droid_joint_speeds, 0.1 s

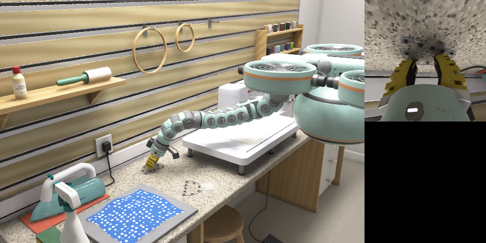R joints -21 24 -19 6 -26 -25 32, 651 398 28, 42 19 -89, -43 91 0, 37. Torso joints 465. Camera -384 1354 724, 62 -71 -34, -75 -66 -2

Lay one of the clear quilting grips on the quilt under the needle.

[0.00, -0.04, 0.00, 0.01, -0.08, 0.02, 0.02, 0.60, 0.000]
